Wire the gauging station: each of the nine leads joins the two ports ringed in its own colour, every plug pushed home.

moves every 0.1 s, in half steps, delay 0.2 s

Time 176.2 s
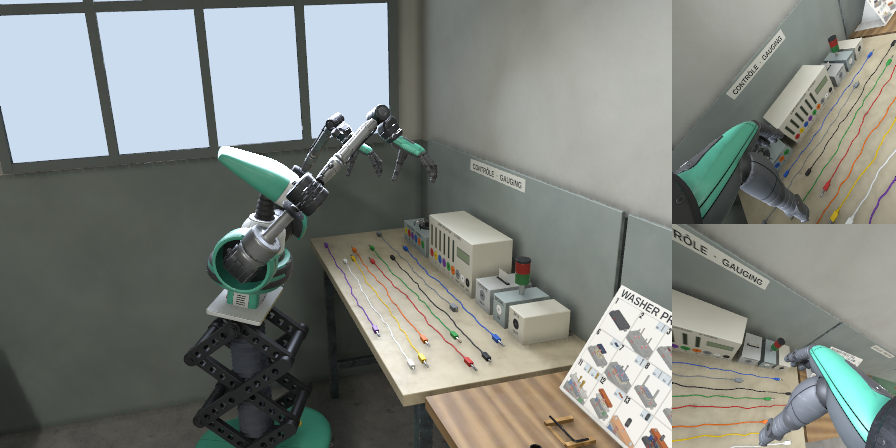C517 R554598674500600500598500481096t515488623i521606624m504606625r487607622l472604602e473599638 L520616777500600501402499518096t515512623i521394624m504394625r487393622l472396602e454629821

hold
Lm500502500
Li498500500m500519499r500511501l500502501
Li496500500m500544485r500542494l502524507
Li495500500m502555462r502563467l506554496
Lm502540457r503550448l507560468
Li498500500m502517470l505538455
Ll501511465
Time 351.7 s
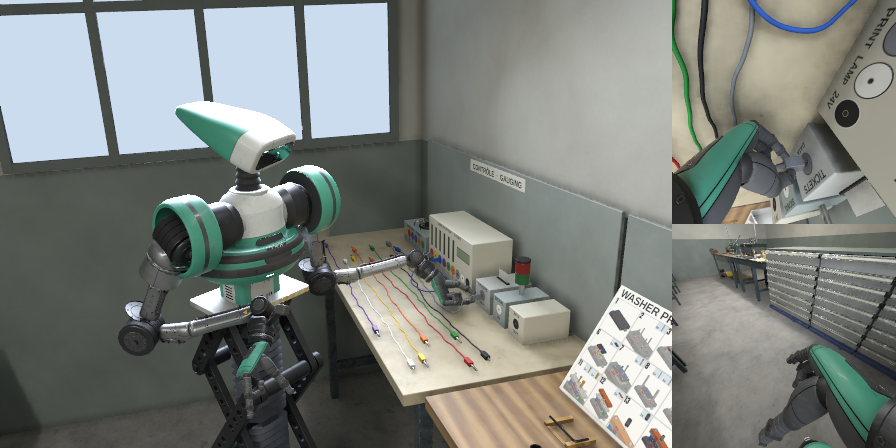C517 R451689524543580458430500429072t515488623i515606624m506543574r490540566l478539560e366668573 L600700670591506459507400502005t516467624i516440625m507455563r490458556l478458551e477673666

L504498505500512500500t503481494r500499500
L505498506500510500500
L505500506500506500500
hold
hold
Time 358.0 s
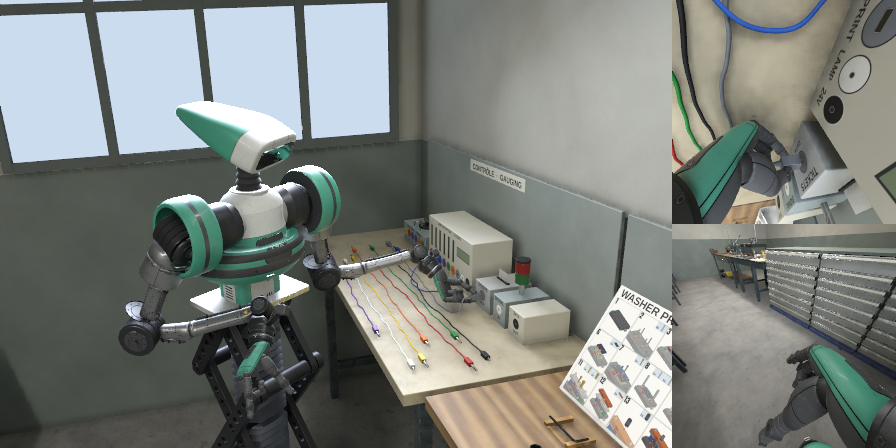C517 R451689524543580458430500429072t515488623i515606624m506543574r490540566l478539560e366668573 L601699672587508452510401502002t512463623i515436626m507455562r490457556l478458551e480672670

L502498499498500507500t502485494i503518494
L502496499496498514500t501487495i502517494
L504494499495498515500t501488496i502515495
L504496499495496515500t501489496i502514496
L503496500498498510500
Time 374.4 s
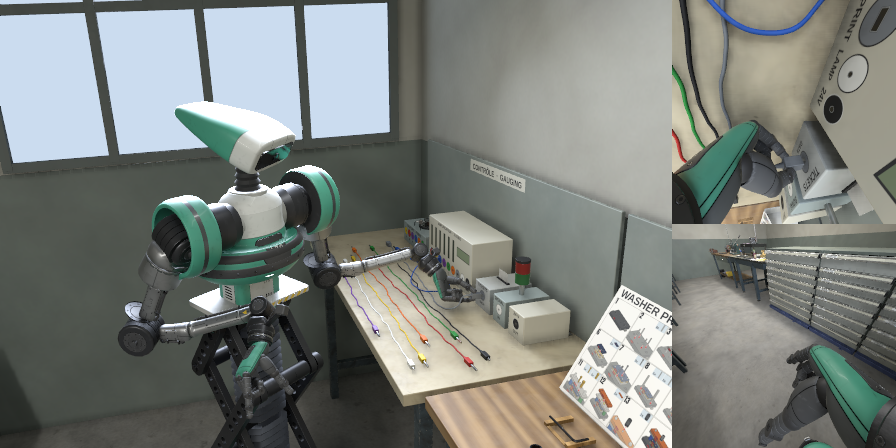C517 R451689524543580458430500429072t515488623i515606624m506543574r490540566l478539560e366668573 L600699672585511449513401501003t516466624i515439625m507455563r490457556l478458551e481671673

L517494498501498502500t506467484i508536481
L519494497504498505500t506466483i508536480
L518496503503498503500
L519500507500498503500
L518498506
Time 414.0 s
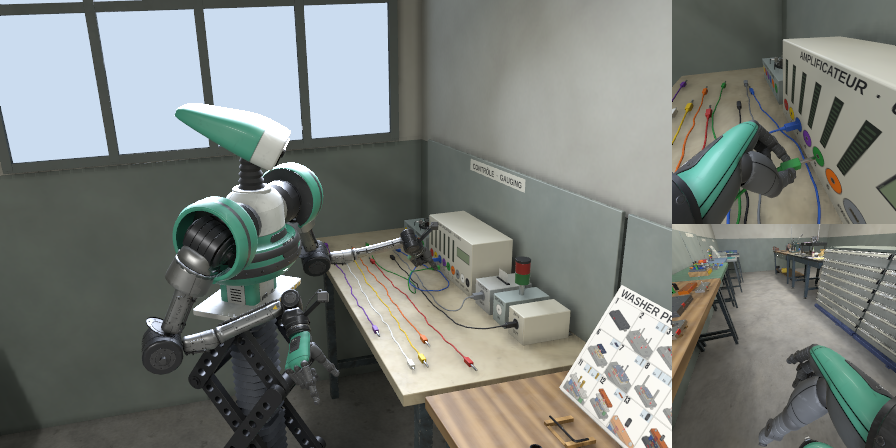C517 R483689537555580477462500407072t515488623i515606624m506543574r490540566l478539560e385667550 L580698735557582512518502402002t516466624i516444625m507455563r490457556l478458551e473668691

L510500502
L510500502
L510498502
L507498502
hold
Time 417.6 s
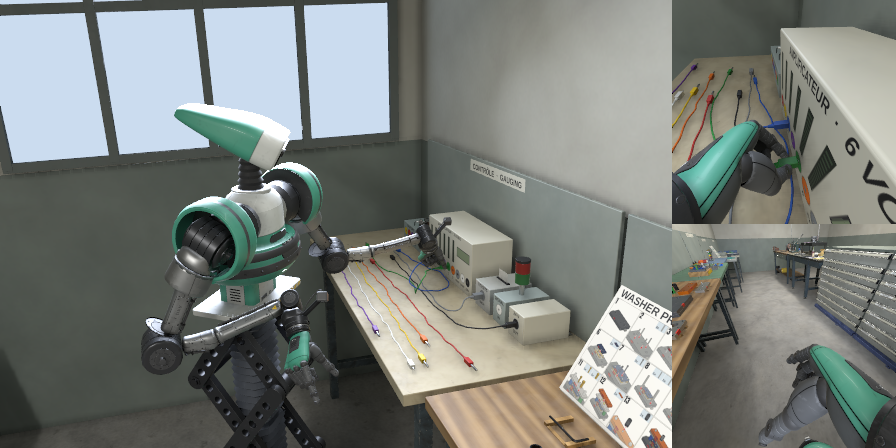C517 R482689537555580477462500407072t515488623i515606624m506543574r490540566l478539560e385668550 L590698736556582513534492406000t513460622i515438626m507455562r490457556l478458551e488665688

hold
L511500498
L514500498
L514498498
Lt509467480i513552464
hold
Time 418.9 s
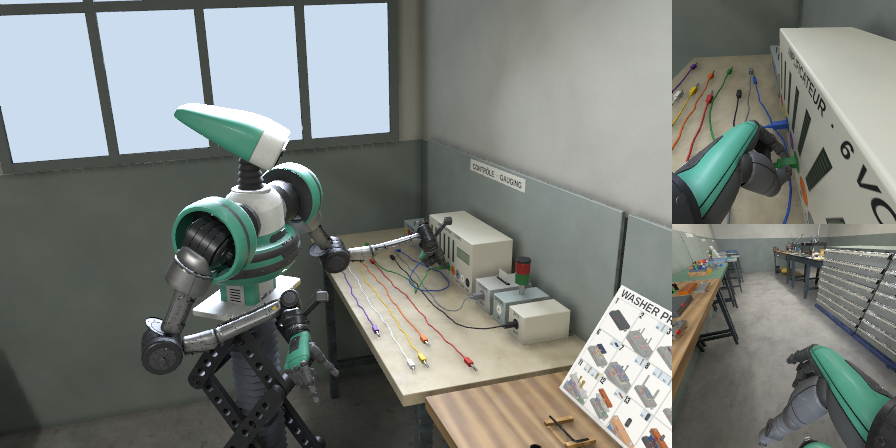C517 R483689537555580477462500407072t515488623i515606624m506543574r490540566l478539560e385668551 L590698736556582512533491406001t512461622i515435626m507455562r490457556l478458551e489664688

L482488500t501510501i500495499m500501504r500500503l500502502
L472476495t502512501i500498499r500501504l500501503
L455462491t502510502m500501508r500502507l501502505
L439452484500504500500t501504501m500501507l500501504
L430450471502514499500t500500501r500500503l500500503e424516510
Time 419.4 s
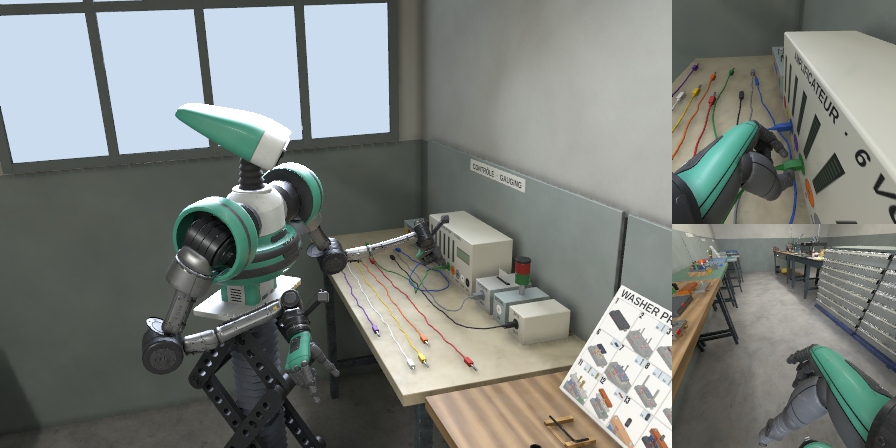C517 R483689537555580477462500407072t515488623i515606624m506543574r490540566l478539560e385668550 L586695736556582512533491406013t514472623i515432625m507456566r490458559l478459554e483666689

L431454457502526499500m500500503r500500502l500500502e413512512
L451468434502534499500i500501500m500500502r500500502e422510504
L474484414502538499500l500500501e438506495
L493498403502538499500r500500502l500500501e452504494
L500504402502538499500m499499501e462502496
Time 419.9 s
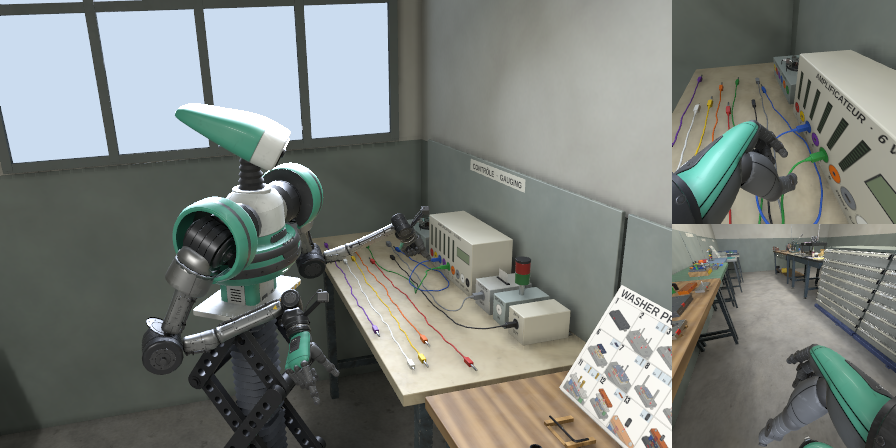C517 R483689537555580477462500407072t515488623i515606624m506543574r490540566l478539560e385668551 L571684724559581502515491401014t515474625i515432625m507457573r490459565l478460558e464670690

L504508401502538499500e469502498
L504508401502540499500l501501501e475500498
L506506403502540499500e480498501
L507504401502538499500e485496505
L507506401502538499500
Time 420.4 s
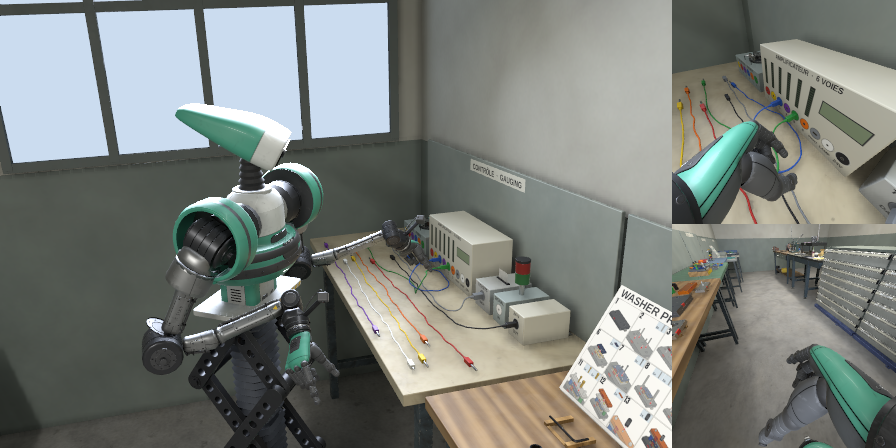C517 R483689537555580477462500407072t515488623i515606624m506543574r490540566l478539560e385668550 L570686698557581483481493402014t515474625i515432625m506456574r490459566l479461559e456670689

L507506401502538499500
L506506403502540499500
L507504401500540497500e506496510
L507506401500538497500e513496512
L507506401502538499500
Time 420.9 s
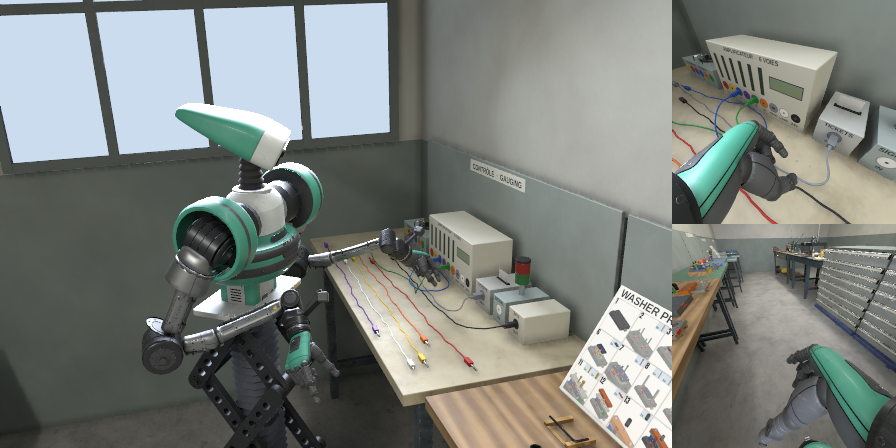C517 R483690537555580477462500407072t515488623i515606624m506543574r490540566l478539560e385667550 L572687672549581466449496414014t515474625i515432625m506456574r490459566l479461560e456669690

L507506401502538499500
L507506401502538499500
L509506400500538497500e535498501
L509506400500538497500e541498502
L507504401502538499500
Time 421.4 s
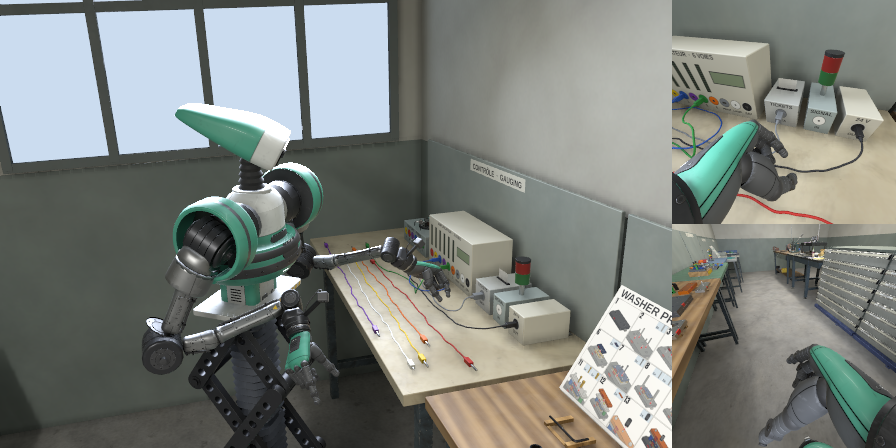C517 R483689537555580477462500407072t515488623i515606624m506543574r490540566l478539560e385668550 L573689645536581453423497436014t515474625i515432625m506456574r490459566l479461560e463669691

L507506401502538499500
L509506400502538499500
L509508400502538499500
L509514403502536499500
L509524410502532499500
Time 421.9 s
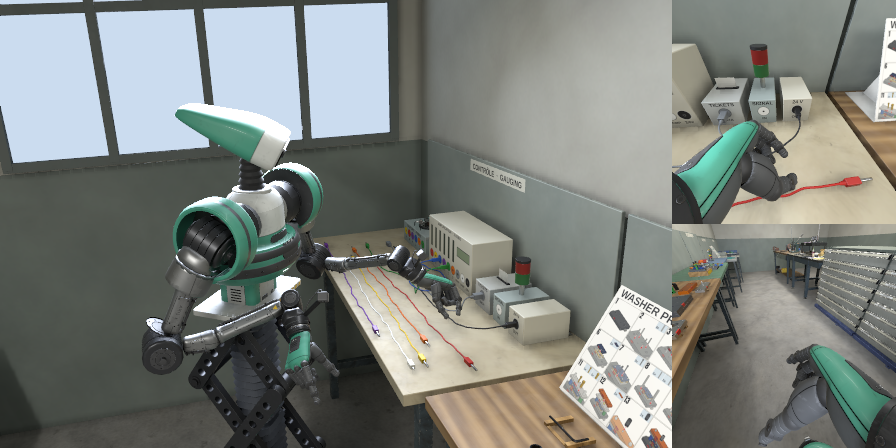C517 R483689537555580477462500407072t515488623i515606624m506543574r490540566l478539560e385668550 L574691619520581445406500466014t515474625i515432625m506456574r490459566l479461560e476669687

L507534428500522497500
L505540448
L502538469
L503528482500500500500
L501516492
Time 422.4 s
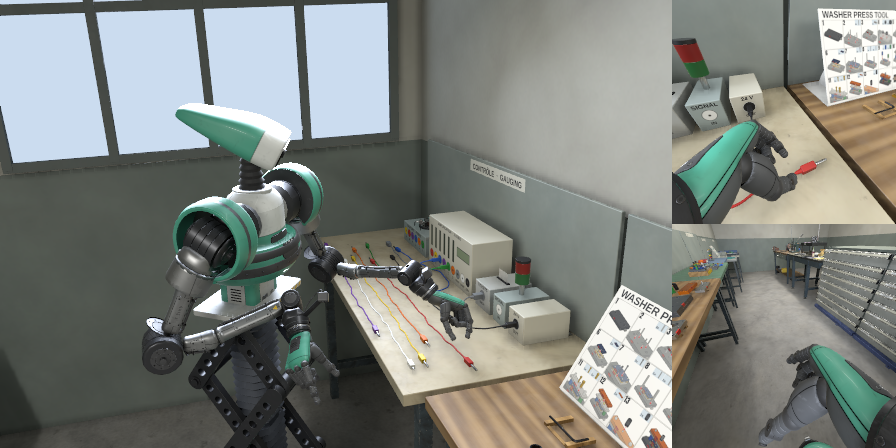C517 R483690537555580477462500407072t515488623i515606624m506543574r490540566l478539560e385668550 L575699600510582443401501485014t515474625i515432625m506456574r490459566l479461560e482671679

hold
hold
hold
L505508490498494501500
L510516481498488501500
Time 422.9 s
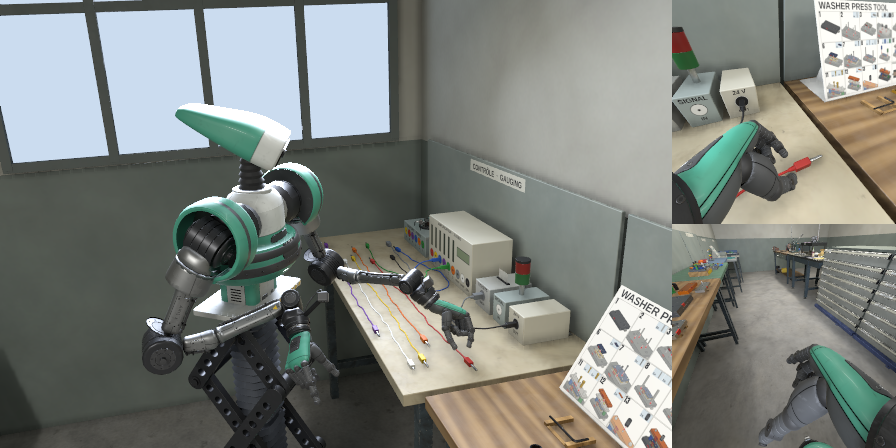C517 R483689537555580477462500407072t515488623i515606624m506543574r490540566l478539560e385668550 L575702598510582443401501485014t515474625i515432625m506456574r490459566l479461560e482671678

L511526472500484500500
L511530472500486500500e499508459
L507526478500490500500
L505518488500496500500
L500510494
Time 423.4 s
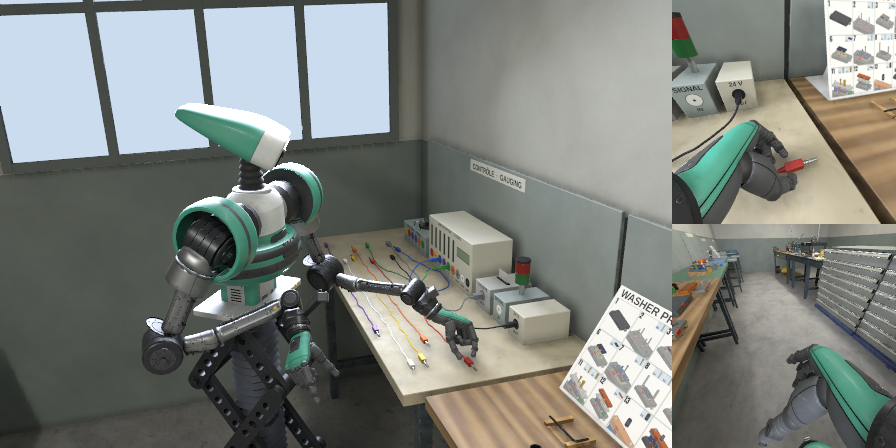C517 R483689537555580477462500407072t515488623i515606624m506543574r490540566l478539560e385668550 L578708592515581444403501475014t515474625i515432625m506456574r490459566l479461560e482673669

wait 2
L500500500
Lt500497500i500503500
Lt500495500i500505500
Lt500495500i500505500
Lt500495500i500505500
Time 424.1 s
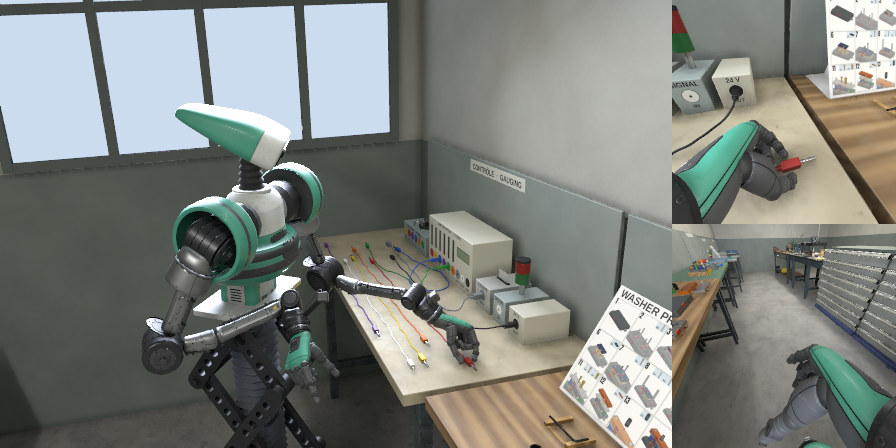C517 R483689537555580477462500407072t515488623i515606624m506543574r490540566l478539560e385668550 L578709592515581444403501474011t515471625i515435626m506456574r490459566l479461560e481673668

Lt500495500i501506500
Lt500495500i501506500
Lt499497500
Lt500490497i501509497m500500499r500500499l500500499
Lt501482493i503518493m500500497r500500497l500500497
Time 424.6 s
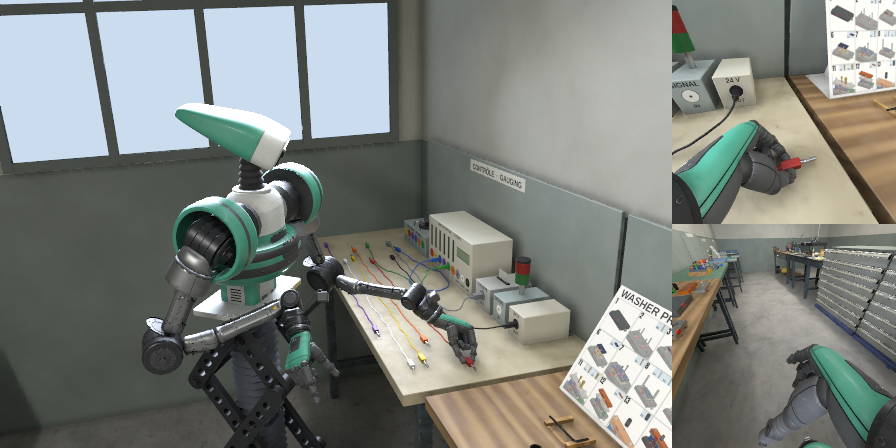C517 R483689537555580477462500407072t515488623i515606624m506543574r490540566l478539560e385668550 L578709592515581444403501474003t516467625i516440626m506456574r490459566l479461560e481673668

Lt501485494i502514494l501500497
Lt501489496i501511496m500500497r500500497
Lm500500497r500500497l501499497
Lm500500497
Lm500500497r500500497l500500498
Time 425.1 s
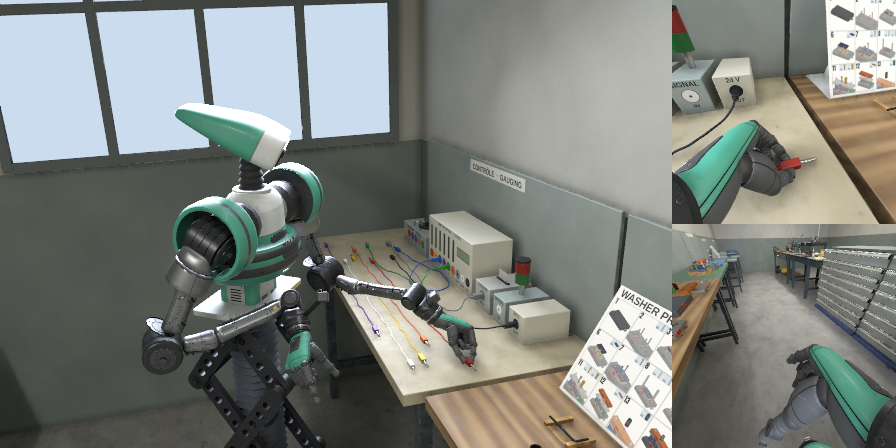C517 R483689537555580477462500407072t515488623i515606624m506543574r490540566l478539560e385668550 L578709592515581444403501474002t515466624i516442625m506456570r490460562l479461556e481673668

Lm500500497r500500497l500500498
L500496500
L500482500m500500497r500499497l500499498
L500464500
L500440506500496500500m500500497
L499426517500492500500r499499499l500499499
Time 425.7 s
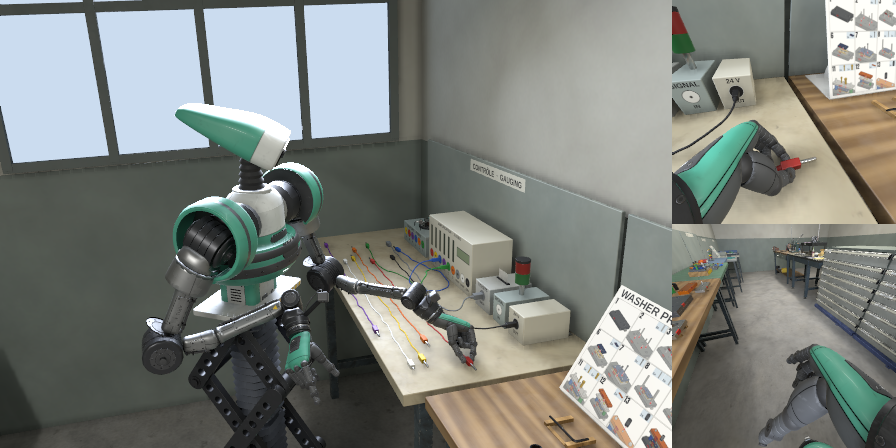C517 R483689537555580477462500407072t515488623i515606624m506543574r490540566l478539560e385668550 L578707592515581444403501474002t515465624i516442625m506455566r491459558l479460552e482673668

L493436551500484500500
L488460584500478500500t501486495i502513495r499499499
L485482605500474500500t502484495i503516494r500499499e458500549
L485490611500472500500t502481493i503518492e455498552
L485494611500472500500t503479492i504520491m500499499
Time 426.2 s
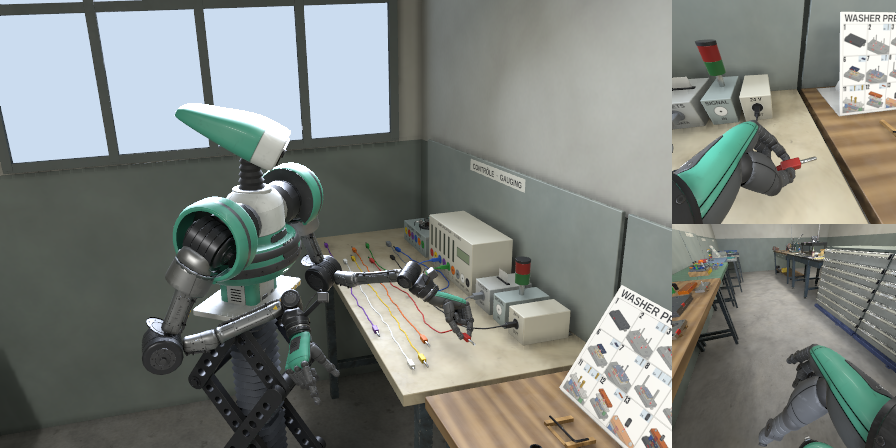C517 R483690537555580477462500407072t515488623i515606624m506543574r490540566l478539560e385668550 L577693604523581446407501462002t515465624i516442625m506455563r490458556l478459551e476673674

L486496610502474499500t503477491i504522490
L486496610503474500500t503476490i504523490
L485494608501472502500t503476490i501523489
L485494608500472500500t504476490e455488531
L485494608500472500500e458488531
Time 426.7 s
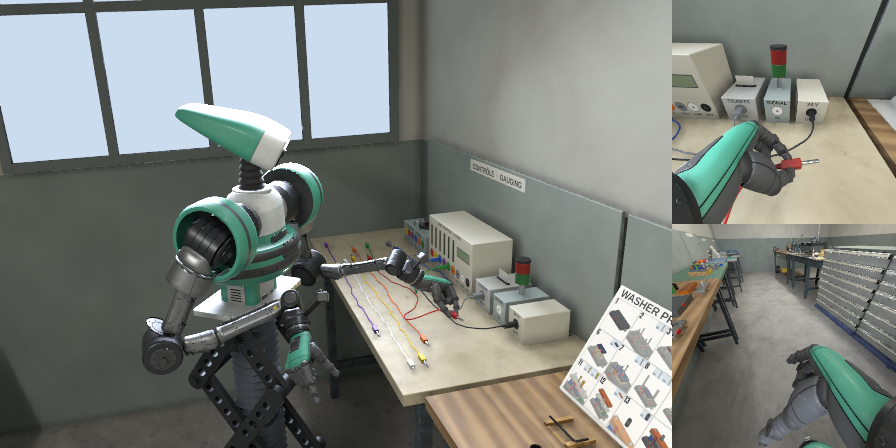C517 R483690537555580477462500407072t515488623i515606624m506543574r490540566l478539560e385668550 L574691633535581454419501441001t515465624i516442625m506455563r490457556l478459551e464672685

L486494610500474500500t503479492i503520491
L486496610500474500500t503477491i504522490
L487494607503472500500t503479492i504520492
L487494607503472500500t502482493i503518493e471488512
L487494607500472500500t503480492i504520491e473488515
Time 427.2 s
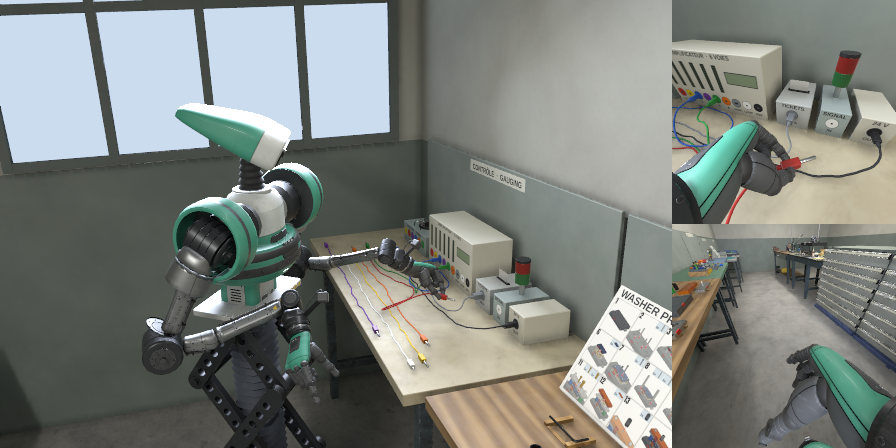C517 R483689537555580477462500407072t515488623i515606624m506543574r490540566l478539560e385668550 L570690661545581463436501424001t516465624i516442625m506455562r490457556l478459551e453669690

L487494607500474500500t502487496i501514495r500499499
L485494608500474500500t502490497i499511496
L487492607501472502500i496511496
L487494607501472502500t503488496e491494508
L488494605500472500500e496492511
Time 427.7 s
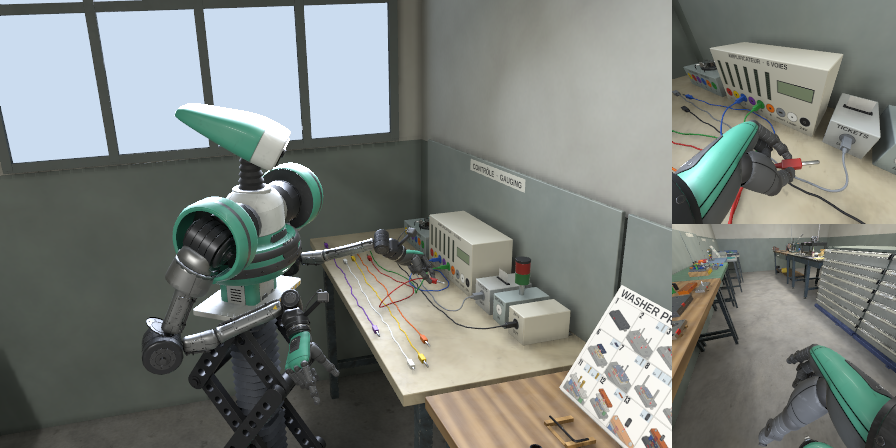C517 R483689537555580477462500407072t515488623i515606624m506543574r490540566l478539560e385668550 L567688690553581475456501410002t516465624i517442625m506455562r490457556l478459551e448667693

L488494608502472499500t501489496i501511496e498494510
L488494608502472499500t501489497e504496507
L487494607500474500500e508498509
L487492607500474500500t501488496i502512496e513496512
L487492607501472502500t501489496i502511496e518496511
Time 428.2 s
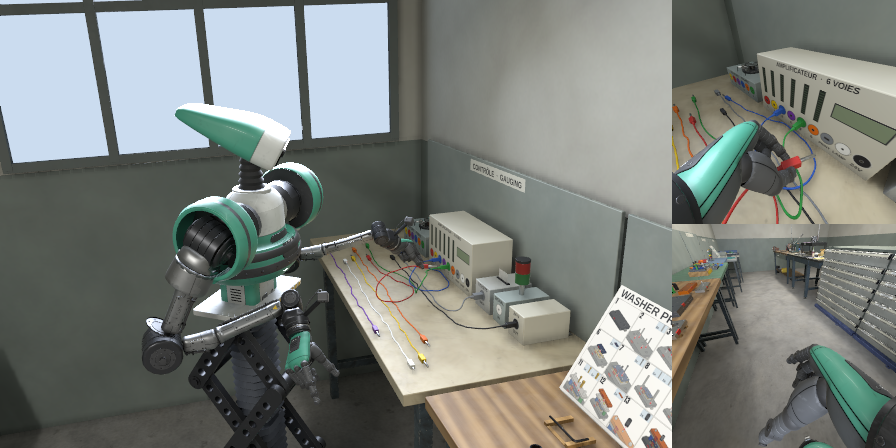C517 R483689537555580477462500407072t515488623i515606624m506543574r490540566l478539560e385667550 L564687719557581489479501402002t517465624i516441625m506455562r490457555l478459551e448665696

L488492605501472502500t500489496e522494513
L488494605500472500500t500487495i502513495e524494516
L487496607502472499500t501484495i503516494e528494518
L491496606502474499500t501482494i503518493e534492518
L497502603501474502500t501479492i503520491e541488520
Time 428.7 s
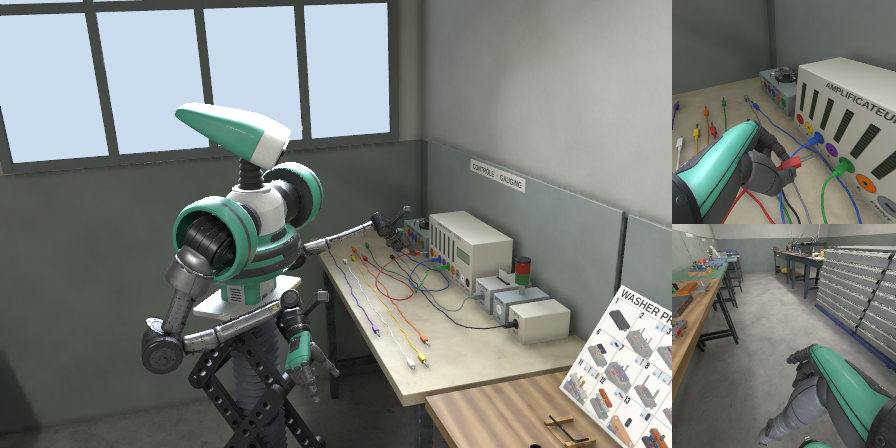C517 R483690537555580477462500407072t515488623i515606624m506543574r490540566l478539560e385668550 L561685747558581502503501400002t517465624i516442625m506455562r490457555l478459551e454664700

L512520593501476502500t502477491i504523490e553488518
L525540578501480502500t502476490i505524489e560490514
L535550549500488500500e555492508
L538550525
L532540509
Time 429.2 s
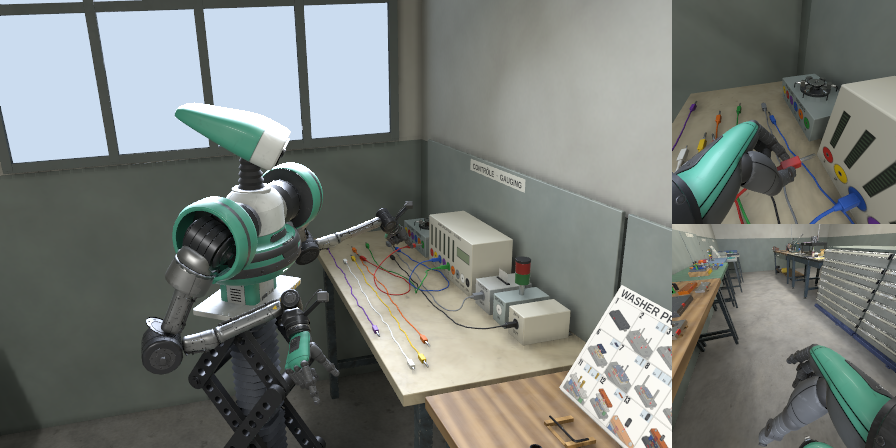C517 R483690537555580477462500407072t515488623i515606624m506543574r490540566l478539560e385668550 L564690772556582514523501403001t517465624i516442625m506455562r490457555l478459551e467661704

L521528503
L510512499
L504504499t500483494i503517493
Lt499490497i502511497
hold
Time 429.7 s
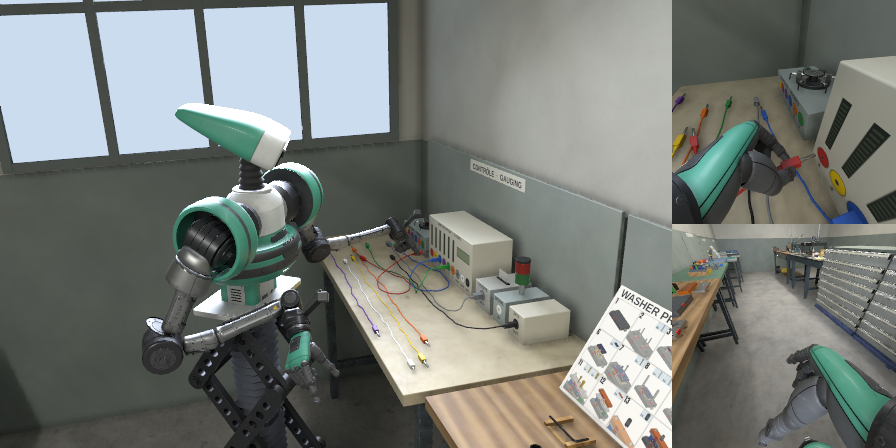C517 R483689537555580477462500407072t515488623i515606624m506543574r490540566l478539560e385668550 L569698774556582515523501403001t517465624i516442625m506455562r490457555l478459551e472660703

Li502511496
L502500499500508500500
L504500499500516500500
L506500500500514500500
L510500502
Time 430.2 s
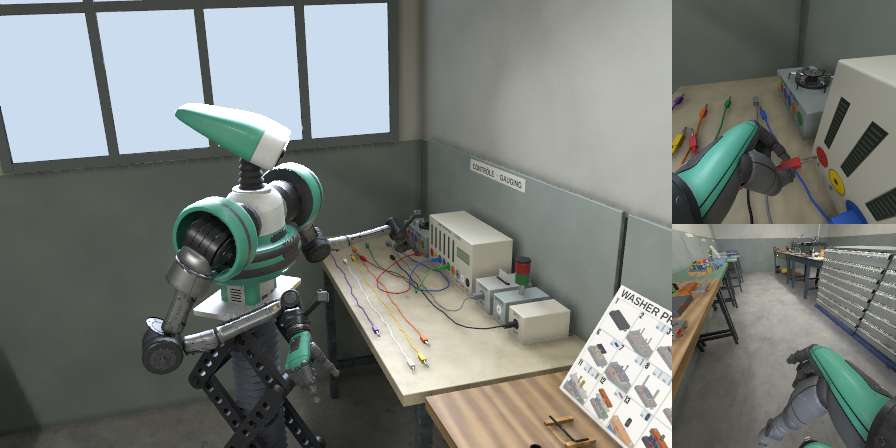C517 R483690537555580477462500407072t515488623i515606624m506543574r490540566l478539560e385668550 L570698774556582513520501402002t515465624i516441625m506455562r490457555l478459551e471660704

L513500502
L513498502
L510500502
L510498502
L508498501t503487496i502513496
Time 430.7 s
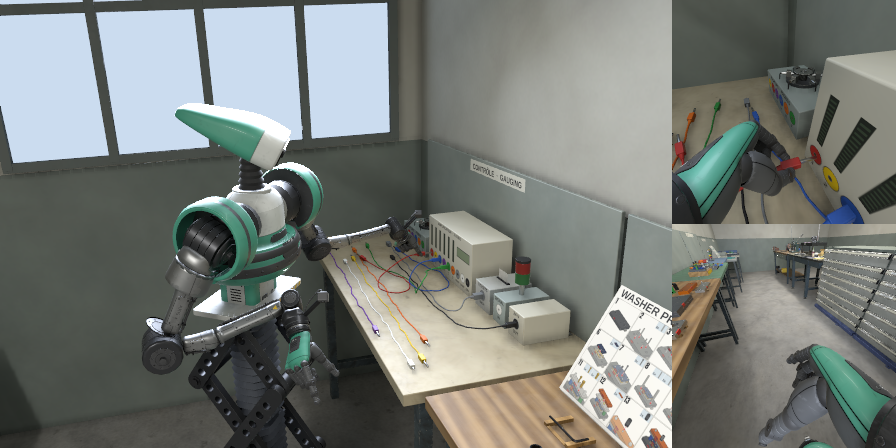C517 R483689537555580477462500407072t515488623i515606624m506543574r490540566l478539560e385668550 L572698774557582510516501401002t515465624i516441625m506455562r490457555l478459551e473659705

Lt504484495i502516494
Lt505482494i503519493
L507500499t505480492i504521491
Lt505478491i504523490
L503498497t506477490i505524489
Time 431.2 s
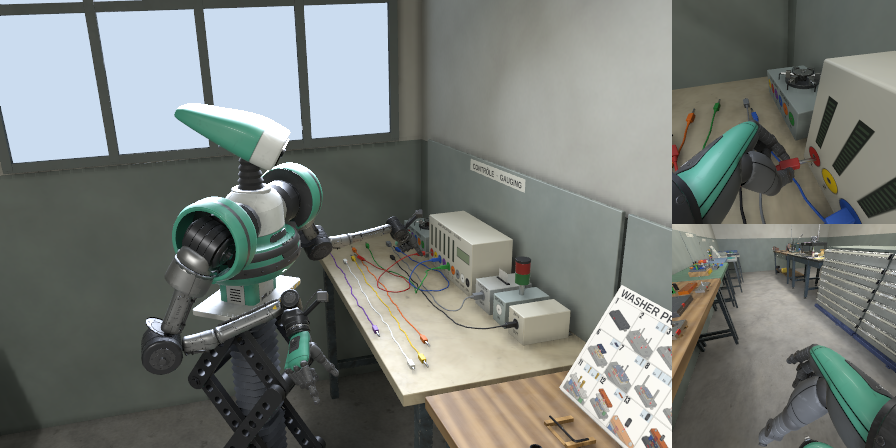C517 R483689537555580477462500407072t515488623i515606624m506543574r490540566l478539560e385668550 L573698774557582510516501401001t514465624i516441625m506455562r490457555l478459551e474659705

L499498496i503525489
L492500497t507478491
L487500498
L487500498t504484495i503517493
Lt501490497i502511496
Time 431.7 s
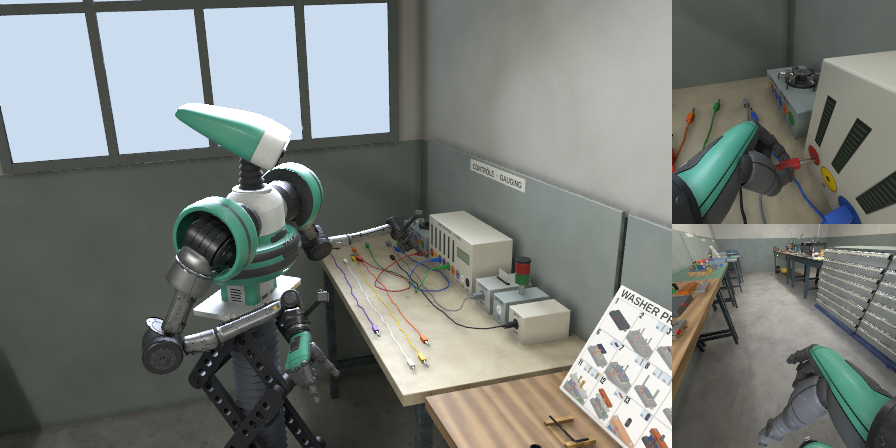C517 R483690537555580477462500407072t515488623i515606624m506543574r490540566l478539560e385668551 L572698774557582510515501401001t516464624i516442625m506455562r490457555l478459551e472659705

Lt500490497
hold
hold
L501498502500502500500
L503496503502506499500
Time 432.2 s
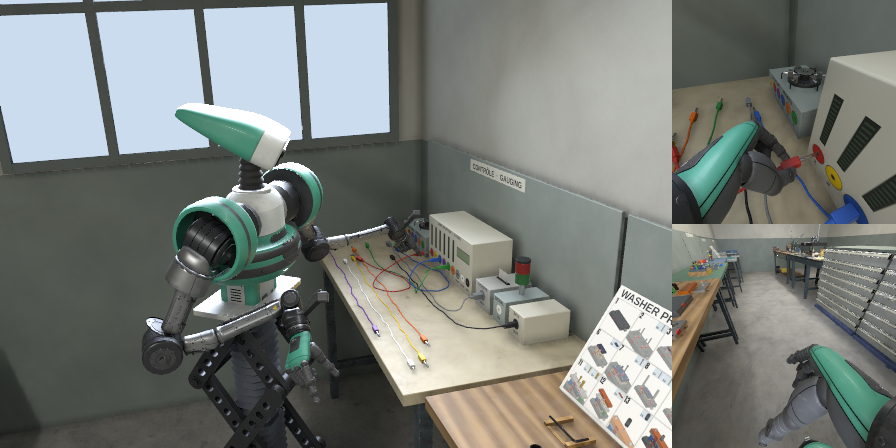C517 R483689537555580477462500407072t515488623i515606624m506543574r490540566l478539560e385668550 L571698774557582510516501401002t517466624i516442625m506455562r490457555l478459551e471660704

L503498503502508499500
L503500500500504500500
L506500500
L507500502
L510500502
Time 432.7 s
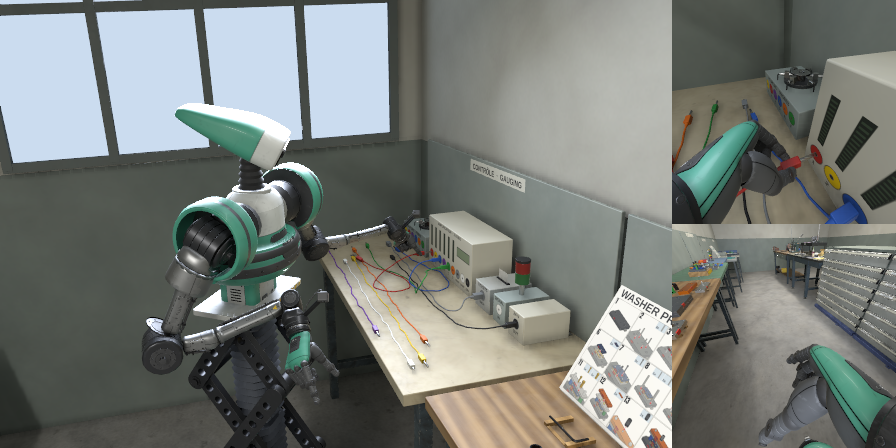C517 R483689537555580477462500407072t515488623i515606624m506543574r490540566l478539560e385668550 L571698774558581508512502401002t517466624i516442625m506455562r490457555l478459551e471659705

L511498501
Lt500488496i502512495
L506500500t500489497i502511496
hold
hold
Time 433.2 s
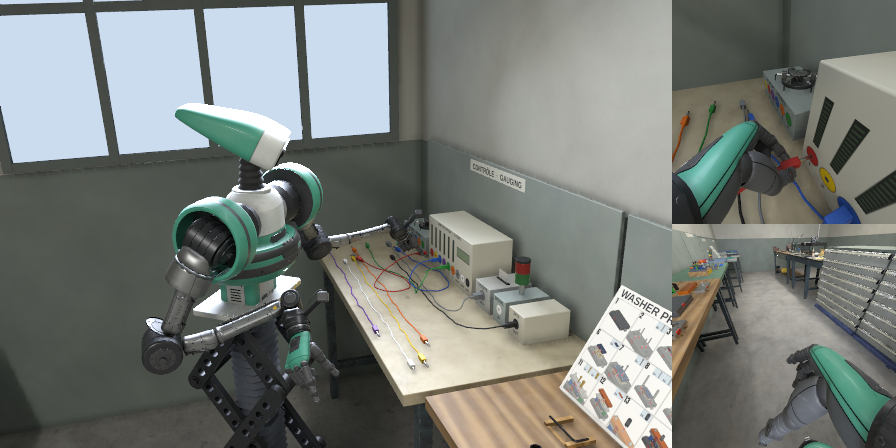C517 R483689537555580477462500407072t515488623i515606624m506543574r490540566l478539560e385668550 L573698774557582508512502401002t517465624i516442625m506455562r490457555l478459551e473658705

hold
hold
L501500504
L501500507
L504498507
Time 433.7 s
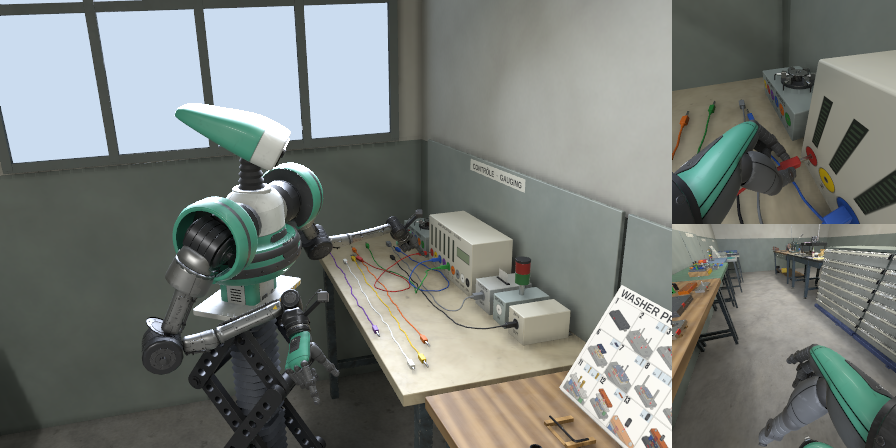C517 R483689537555580477462500407072t515488623i515606624m506543574r490540566l478539560e385668550 L574698775557581508512502401002t517466624i516441625m506455562r490457555l478459551e474658705

L508498506
L513500502
L514500501t502488496i502512496
Lt503485495i502514495
L510498502t505482494i503517494
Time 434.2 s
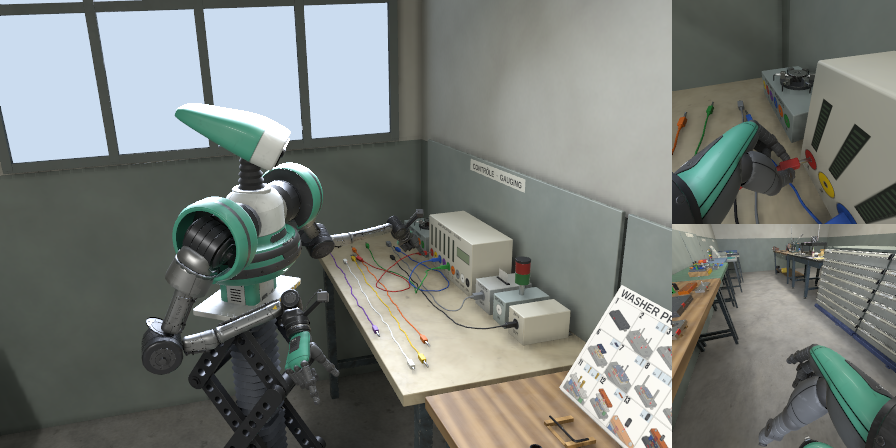C517 R483689537555580477462500407072t515488623i515606624m506543574r490540566l478539560e385668550 L575698776557582508512502401002t514466624i516442625m506455562r490457555l478459551e476657706

Lt506480493i504519493
Lt506477491i504521491
Lt507475489i503523489
L505498496
L499500493t508475490i504522490e490500504
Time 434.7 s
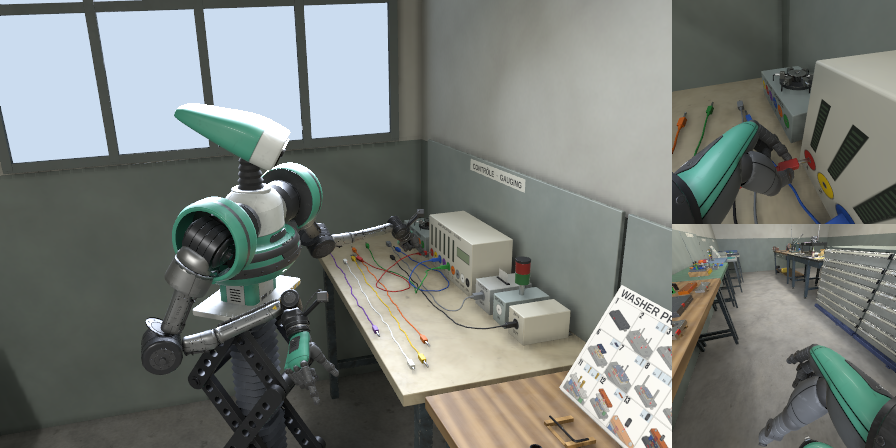C517 R482689537555580477462500407072t515488623i515606624m506543574r490540566l478539560e385668550 L575698776557582508512502401002t513465624i517443625m506455562r490457555l478459551e476657706

L503500492
L508498493
L508496501t506478491i504520491
L508496506t506475490i505523490
L511498504
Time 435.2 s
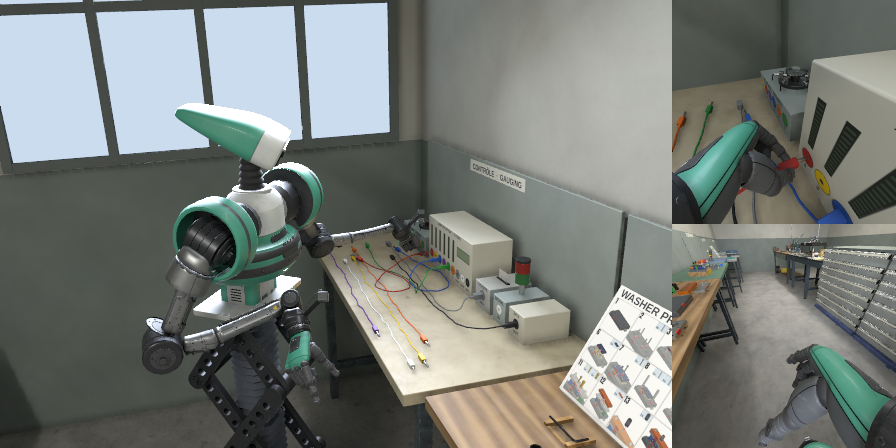C517 R483689537555580477462500407072t515488623i515606624m506543574r490540566l478539560e385668550 L576698775557582508512502401002t515465624i516442625m506455562r490457555l478459551e476657706

L513500497i502523489
L511500498
hold
L510498502
hold
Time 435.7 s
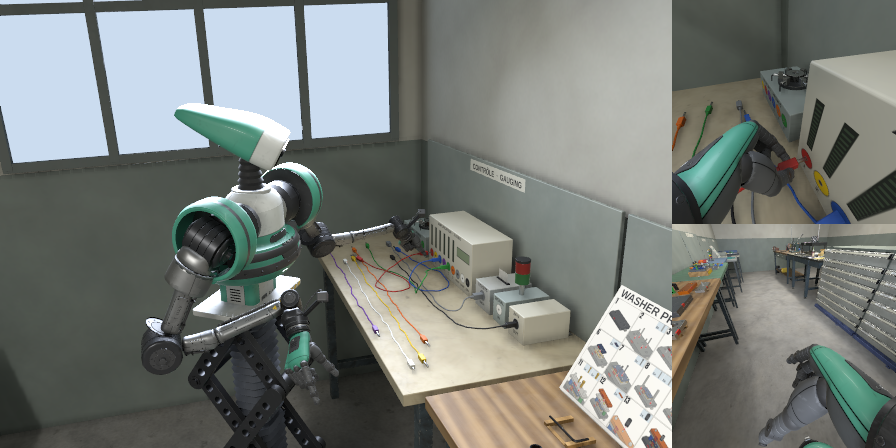C517 R482689537555580477462500407072t515488623i515606624m506543574r490540566l478539560e385668550 L576698775557582509512502401002t514465624i516442625m506455562r490457555l478459551e477657706

hold
hold
L507498499497496500500t508470487i505527487r500500501
L511498498494492500500t510458475i509539475m500501501
L517500498490488498500t510456473i510541473
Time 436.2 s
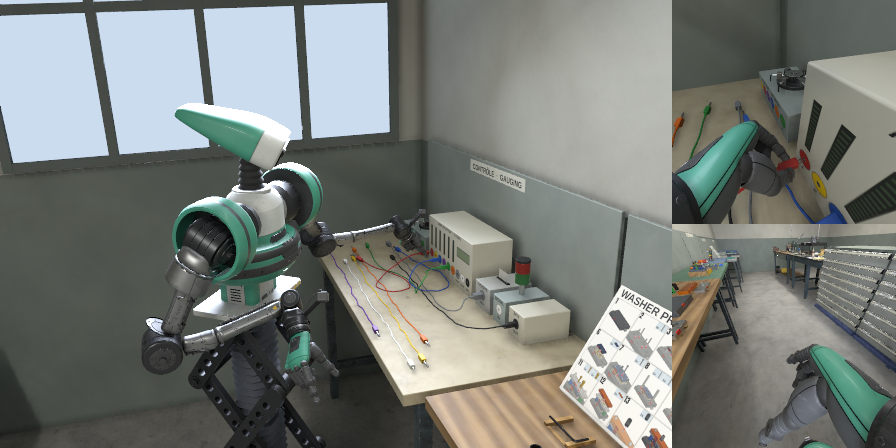C517 R483689537555580477462500407072t515488623i515606624m506543574r490540566l478539560e385668550 L577698775557582508513501401002t514465624i516442625m506455562r490457556l478459551e478656706

L521500497490488498500t511455472i510542471
L520498499493492498500t511456473r499500499
Lt512458474i511544470m500499499
hold
hold
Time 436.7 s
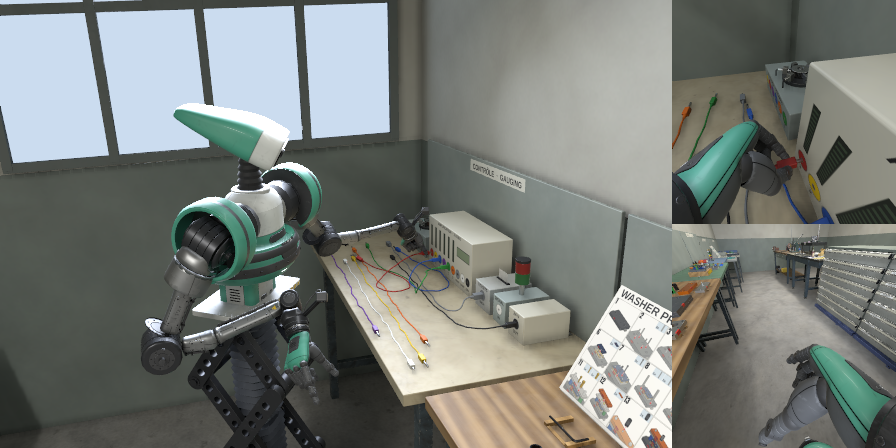C517 R482689537556580477462500407072t515488623i515606624m506543574r490540566l478539560e385668550 L578698775557582508521495402000t513461623i515439625m506455563r490457556l478459551e482656705

L518500500500498497500t513460475
L523500499499498498500
Lt509459474
hold
hold
L518500500500502497500
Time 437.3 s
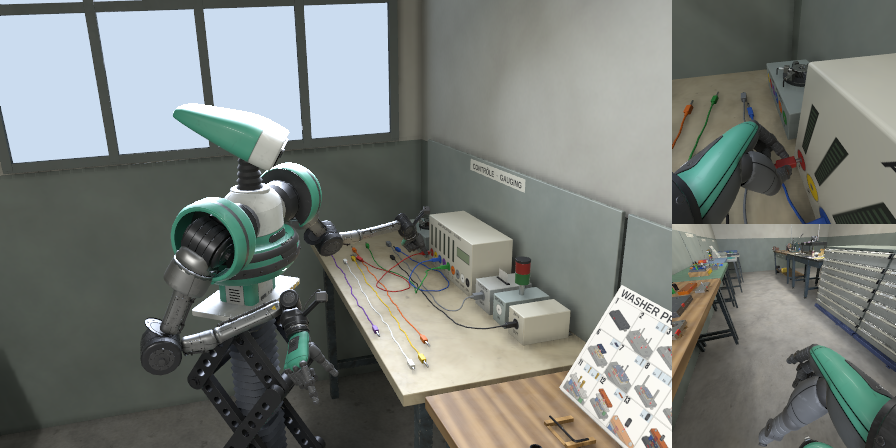C517 R482689537556580477462500407072t515488623i515606624m506543574r490540566l478539560e385668550 L579698775556582509523494403000t511460622i515438625m506455562r489457556l478459551e484655705

L518500500500500497500
L521500500497496497500
L526500499493492498500t511462476i511548470
hold
L521500500497500497500
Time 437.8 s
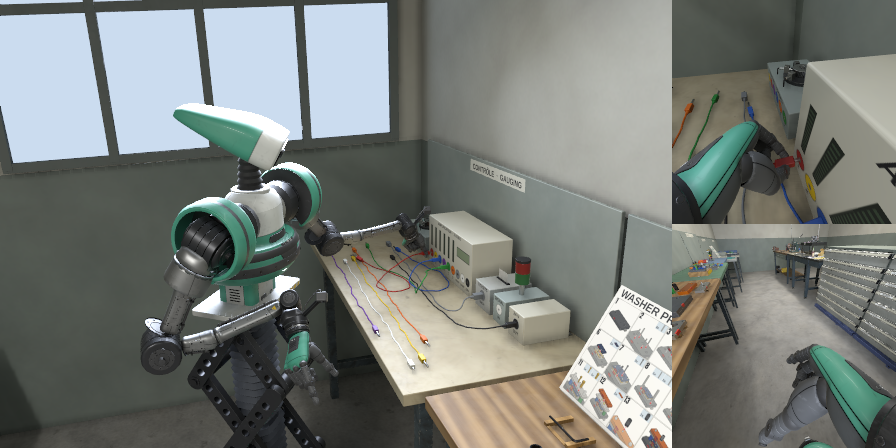C517 R482689537556580477462500407072t515488623i515606624m506543574r490540566l478539560e385668550 L579698775556582509526493404000t509458621i515437625m506455562r489457556l478459551e486655704

hold
hold
L511500501t513467480i510547473
L506500500t512469483i509545476
L506502500t512471484i509543477
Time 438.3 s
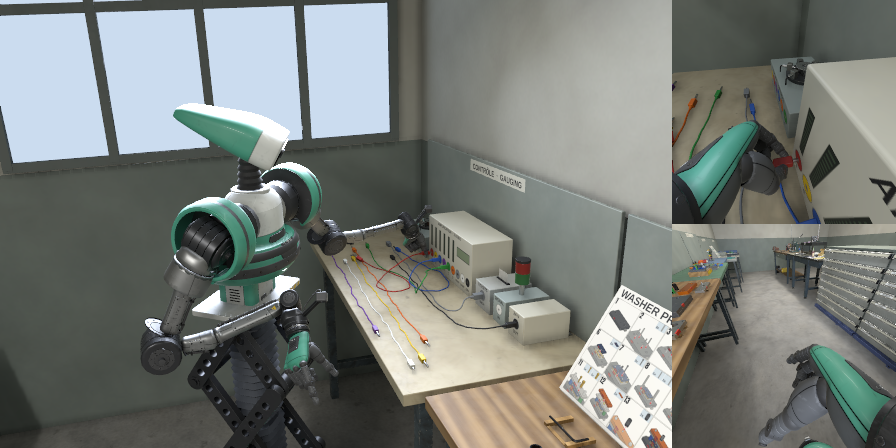C517 R482689537556580477462500407072t515488623i515606624m506543574r490540566l478539560e385668550 L580698775556582509529491405000t507457621i515436626m506455562r489457556l478459551e486655704

Lt511472485i509542479
Lt510472486i508541480
Lt510473486i508540480
Lt508479490i506531487
Lt503492497i502510497
